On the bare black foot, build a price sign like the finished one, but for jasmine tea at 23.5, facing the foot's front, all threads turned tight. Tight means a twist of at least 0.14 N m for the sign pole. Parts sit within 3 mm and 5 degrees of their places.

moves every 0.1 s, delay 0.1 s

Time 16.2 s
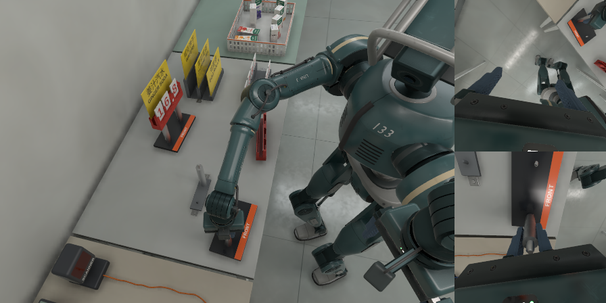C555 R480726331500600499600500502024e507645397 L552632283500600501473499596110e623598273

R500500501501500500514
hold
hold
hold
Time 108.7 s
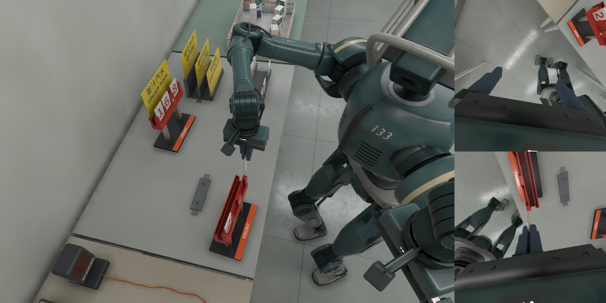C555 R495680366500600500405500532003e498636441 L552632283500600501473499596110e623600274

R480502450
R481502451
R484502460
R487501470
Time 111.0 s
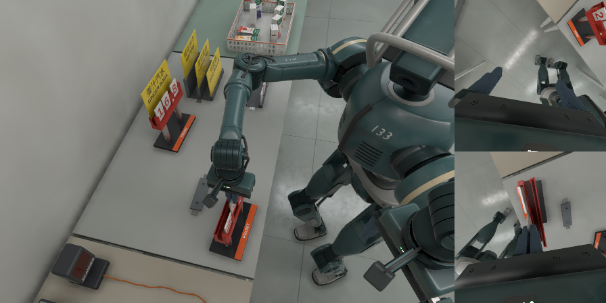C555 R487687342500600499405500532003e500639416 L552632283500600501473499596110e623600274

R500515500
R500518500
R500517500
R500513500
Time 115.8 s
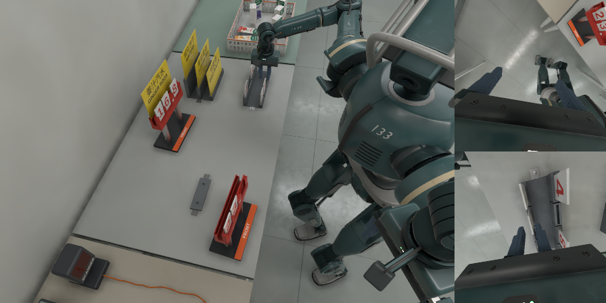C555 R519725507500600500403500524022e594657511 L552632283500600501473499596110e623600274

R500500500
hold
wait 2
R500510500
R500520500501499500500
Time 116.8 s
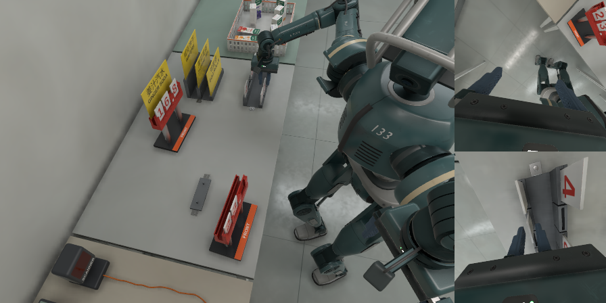C555 R519735507500600501403500524022e591658512 L552632283500600501473499596110e623599274

hold
R500500500500500500478
hold
hold
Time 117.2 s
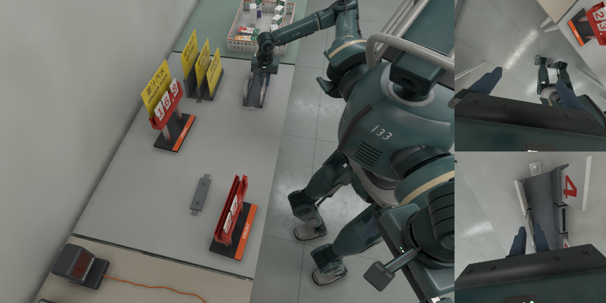C555 R519735507500600501403500524009e591658512 L552632283500600501473499596110e623600274

hold
hold
hold
R500483500
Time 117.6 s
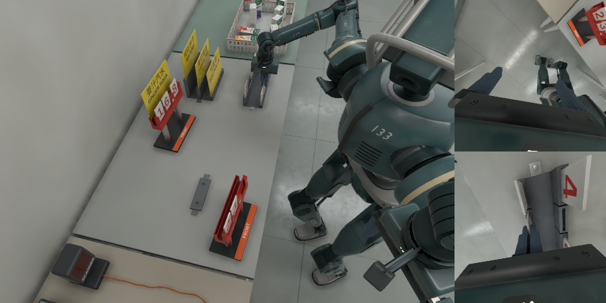C555 R519735507500600501403499524003e591658512 L552632283500600501473499596110e623600274

R500466500
R500453499e509499497
R500449497e508501498
R497450486
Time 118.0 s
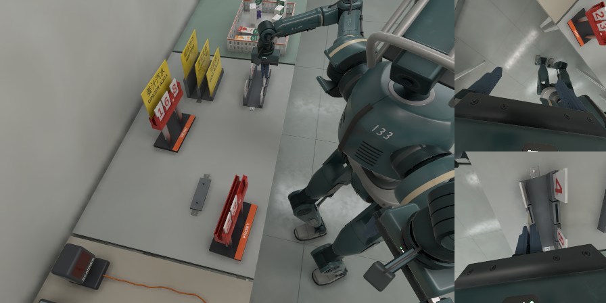C555 R519718506499600501403499524003e595657511 L552632283500600501473499596110e623599274

R495459473
R491470459499501500500
R490482450e479499506
R489487446500501500500e471501507
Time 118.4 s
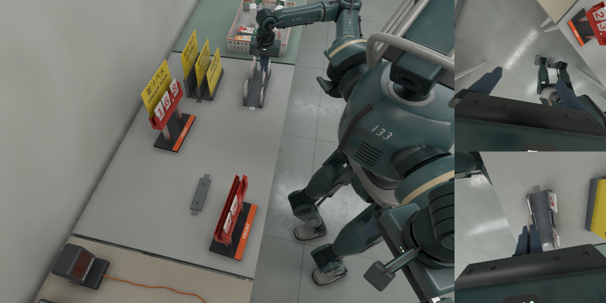C555 R517704491499600500403499525003e589656512 L552632283500600501473499596110e623600274

R489488446500501500500e463500506
R489488446499502500500e458498505
R490488446
R490488447
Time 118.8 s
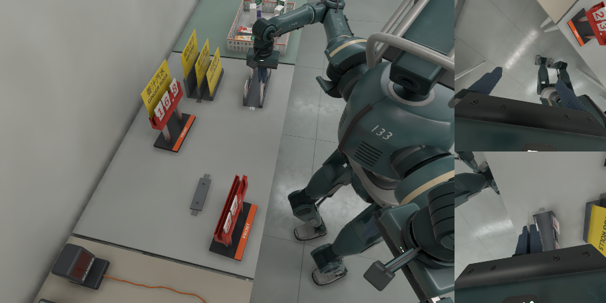C555 R514699468499600500404499526003e573655514 L552632283500600501473499596110e623600274

R490488446499501500500
R489488447
R489488447500502500500
R489488446
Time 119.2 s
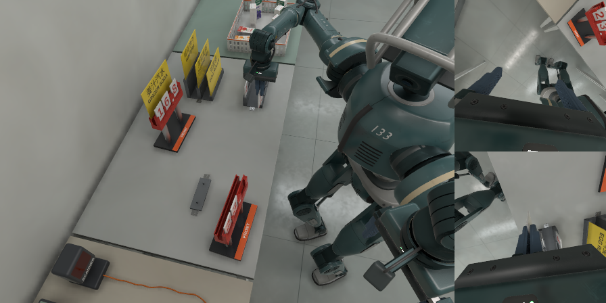C555 R510694446499600500404499528003e548653510 L552632283500600501473499596110e623600274

R489488446
R489488446499501500500e442488468
R489488446
R489488446499501501500
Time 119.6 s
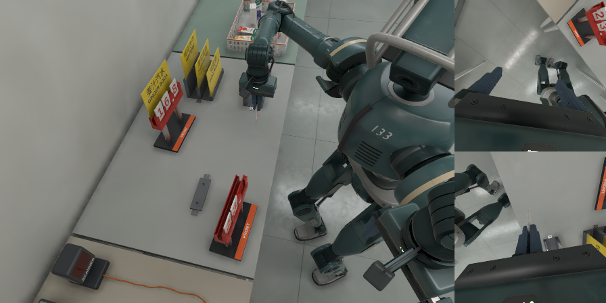C555 R507689423500600500404500529003e523649496 L552632283500600501473499596110e623600274

R490488447499501501500
R490488447499501500500
R489488447499501500500e466487450
R489488446500501500500e471485449
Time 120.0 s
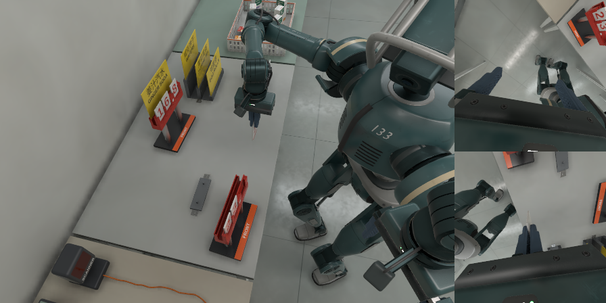C555 R503684401500600499405500531003e507644475 L552632283500600501473499596110e623600274

R489488446500501501500e476486449
R488491447499501501500e481489449
R486494446
R484498447
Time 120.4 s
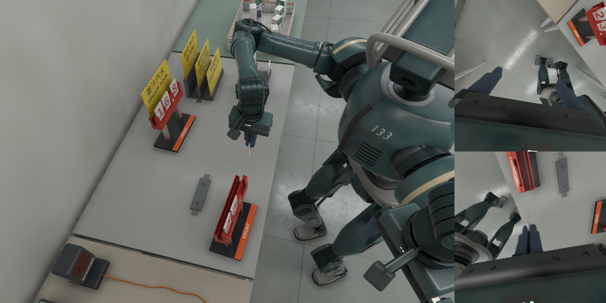C555 R499680379499600499405500532003e499639453 L552632283500600501473499596110e623600274

R482501449
R484503459
R487502470
R492501483
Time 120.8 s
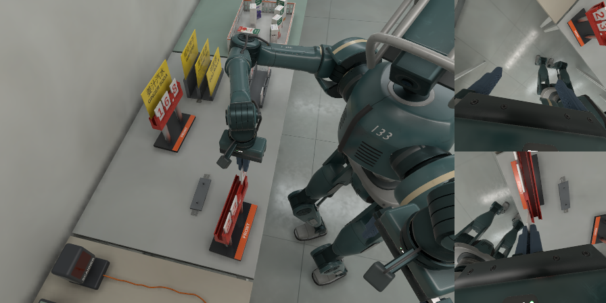C555 R494681361499600499405500532003e497639435 L552632283500600501473499596110e623600274

R496501492
hold
hold
hold
hold
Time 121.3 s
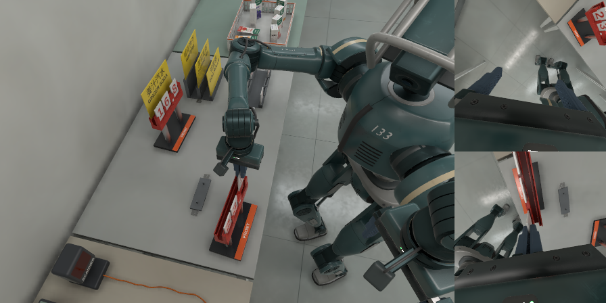C555 R493681358499600499405499532003e498639433 L552632283500600501473499596110e623600274

hold
R500503501501501499500
R500507501502501498500
R500510500
R500510500
R500510500501500500500
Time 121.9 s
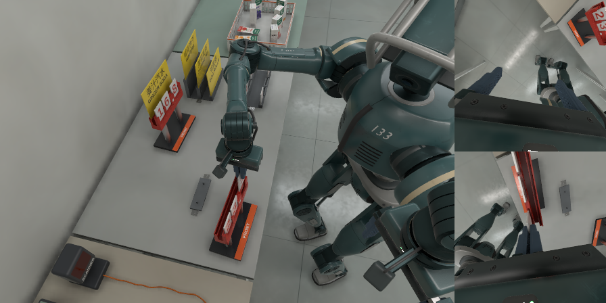C555 R493684359501600500406501533003e497641433 L552632283500600501473499596110e623600274

R500509500
R500506500
hold
hold
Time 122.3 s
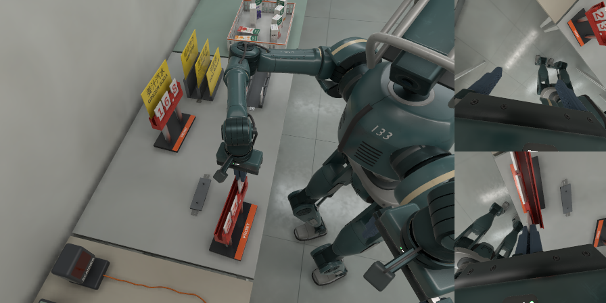C555 R493687359501600501406500533003e497642433 L552632283500600501473499596110e623600274

R500500500
hold
hold
hold
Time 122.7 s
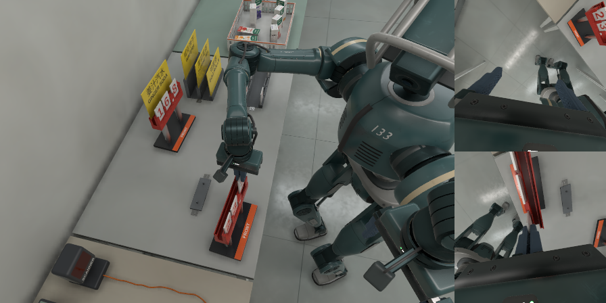C555 R493687359501600501406500533003e497642433 L552632283500600501473499596110e623600274

hold
R500507500
R500515500
R500519500
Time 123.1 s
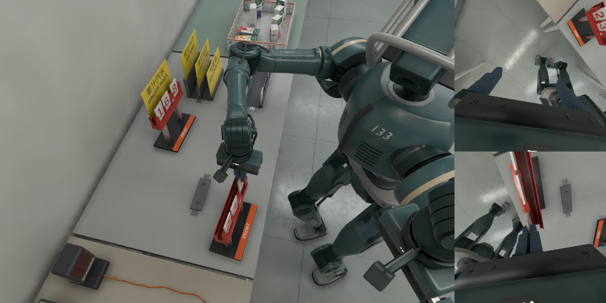C555 R493689359501600501406500533003e497643433 L552632283500600501473499596110e623600274

R500517500
R500513500
R500509500500500500515
hold
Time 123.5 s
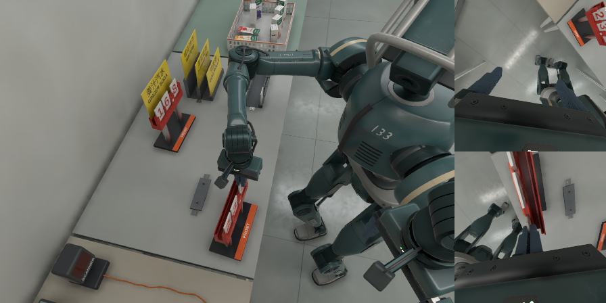C555 R493695359501600501406500533003e496646433 L552632283500600501473499596110e623600274

R500502500
hold
hold
hold
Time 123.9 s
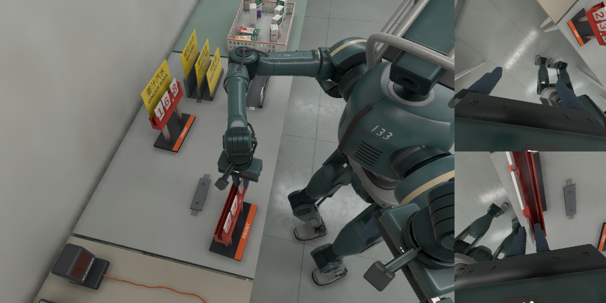C555 R493696359501600501406500533018e496646433 L552632283500600501473499596110e623600274

hold
hold
hold
R504490513
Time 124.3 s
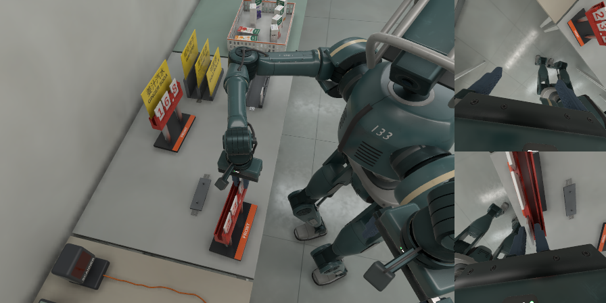C555 R493696359501600501406500533018e496646433 L552632283500600501473499596110e623600274

R507482527500500500515
R505480541
R499485549500499500500
R492492553
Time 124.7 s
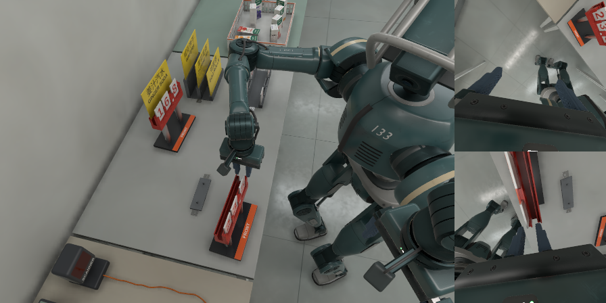C555 R494690371500600501405500533032e497644448 L552632283500600501473499596110e623600274

R488497554500499500500
R486500554500499500500
R485500554500498500500e519501544
R485500554
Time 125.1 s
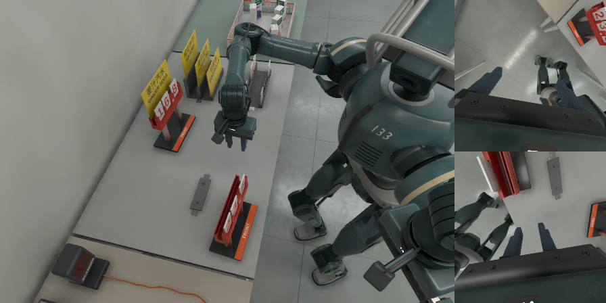C555 R488688393500600500405500531033e503645468 L552632283500600501473499596110e623600274

R485500553
R486500553500499499500
R485500553
R485500554500499500500
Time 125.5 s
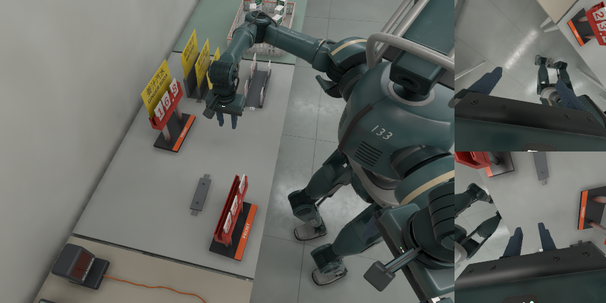C555 R481688415501600500404501529033e513647484 L552632283500600501473499596110e623600274

R485500554
R485499554501499500500
R486499553501498500500
R486500553
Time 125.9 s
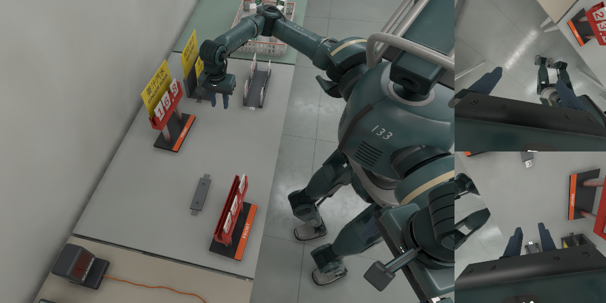C555 R474688437500600500404500528033e522649494 L552632283500600501473499596110e623600274

R485500554500499500500
R485500554500499500500
R485500554
R485500553500499500500
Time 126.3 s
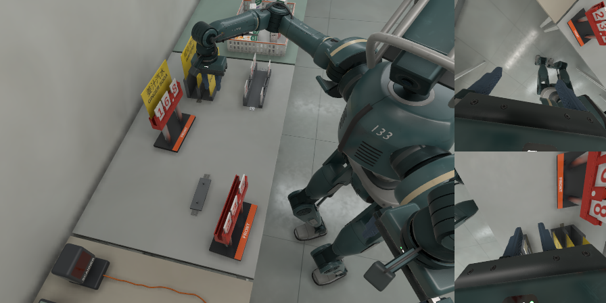C555 R467688459500600500403500526033e529651500 L552632283500600501473499596110e623600274

R485499553500498501500e507497504
R485499553
R486500553
R485503553500499500500
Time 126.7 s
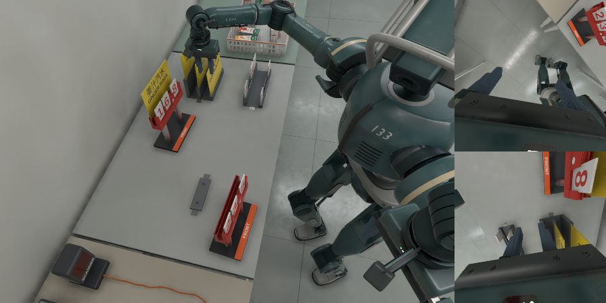C555 R460688481500600500403500524033e531650501 L552632283500600501473499596110e623600274

R485505552
R485509552
R485512550
R488512541
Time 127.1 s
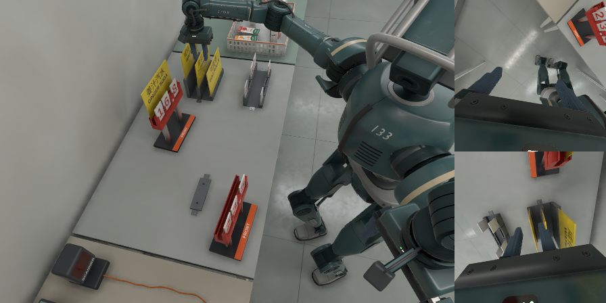C555 R453690503500600499403500524033e526650498 L552632283500600501473499596110e623600274

R490510530
R494506516
R497502507
R499500502
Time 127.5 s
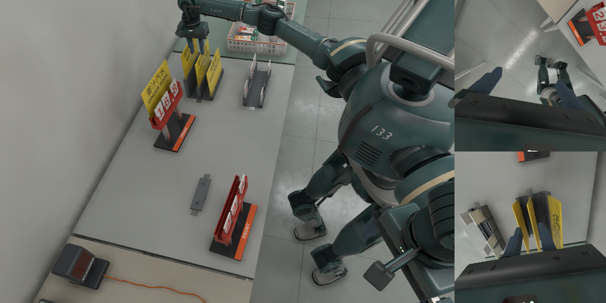C555 R450694514500600499403500524033e521650494 L552632283500600501473499596110e623600274

R499500500
hold
hold
hold
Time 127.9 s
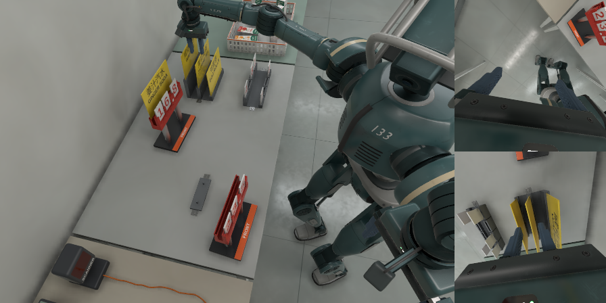C555 R450694514500600500403500524033e521650493 L552632283500600501473499596110e623600274

R498510499
R497521499
R497527499501500501500
R498526500
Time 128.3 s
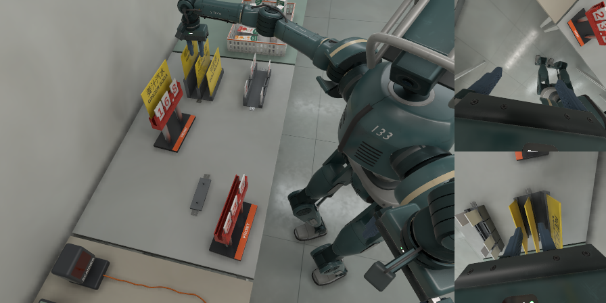C555 R449700514500600500403500524033e521652494 L552632283500600501473499596110e623600274

R499523500
R500520500
R500512500
hold
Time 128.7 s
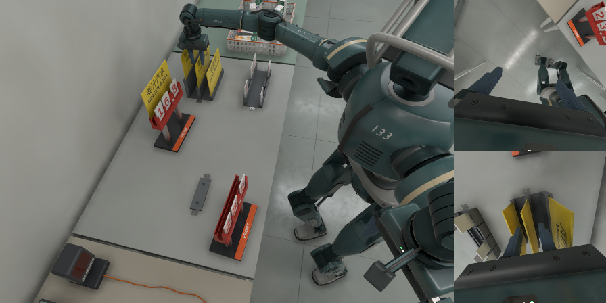C555 R448709514499600501403499524033e522655494 L552632283500600501473499596110e623600274

hold
R500500500500500500467
hold
hold
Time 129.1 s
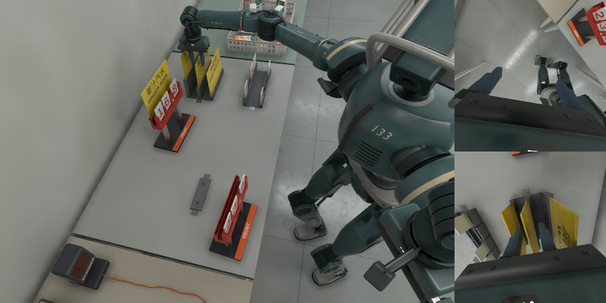C555 R448709514499600501403499524026e522655494 L552632283500600501473499596110e623600274

hold
hold
hold
hold
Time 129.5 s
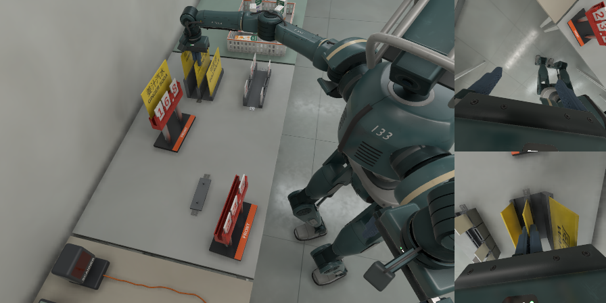C555 R448709514499600501403499524002e522655494 L552632283500600501473499596110e623600274

hold
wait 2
R500483500
R500466500
R499452497
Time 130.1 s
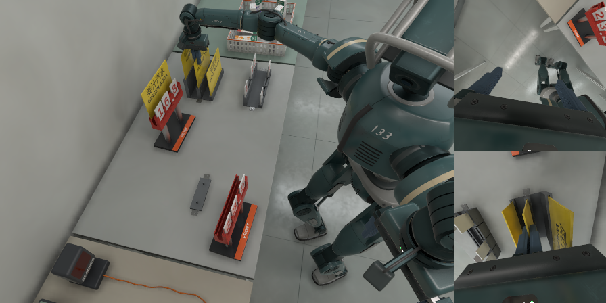C555 R448702514499600501403499524002e521653494 L552632284500600501473499596110e623600274

R499448495
R497445491
R498448486
R500457472
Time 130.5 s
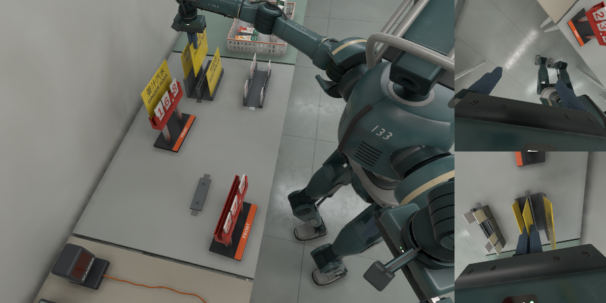C555 R448680510499600501403499524002e518645490 L552632283500600501473499596110e623600274

R503469460500501499500e506490503
R506482452e508496507
R507491447499501500500
R509496445499501500500
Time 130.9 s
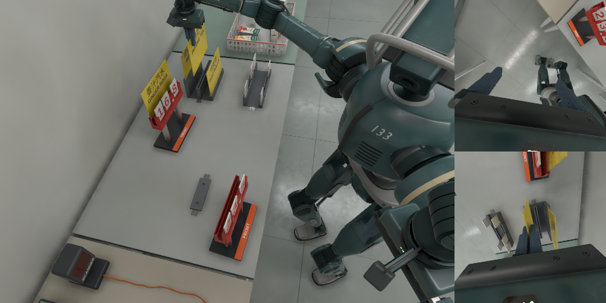C555 R450671492499600501403499525002e521643493 L552632283500600501473499596110e623600274

R509497444499501500500
R509497444499502500500
R508497444
R508497444499501499500
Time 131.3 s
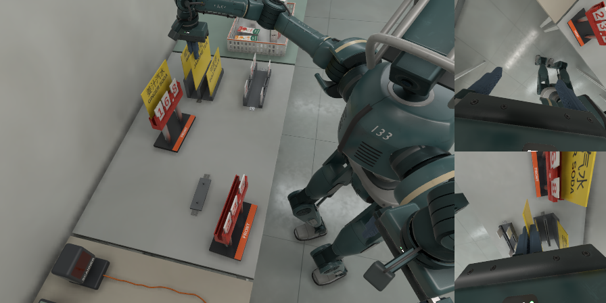C555 R455669469499600500404499527002e521644493 L552632283500600501473499596110e623600274

R508497444499501499500e489494489
R508496444e490488488
R508496444500501500500e489488486
R508496445500501500500e487488483
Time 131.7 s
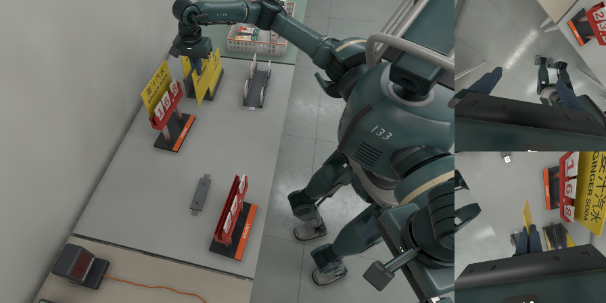C555 R459668446499600500404499528002e517640487 L552632283500600501473499596110e623600274

R508496445499502500500e486486480
R508495445e486486478
R509496445500501500500
R508496445500501500500
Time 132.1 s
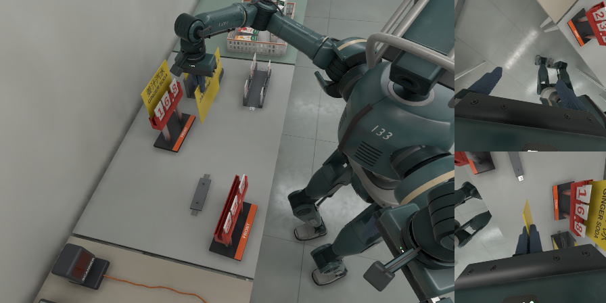C555 R464666423499600500405499530002e511635478 L552632283500600501473499596110e623600274

R508496445
R508496445499501500500
R508496444
R508497445500501500500
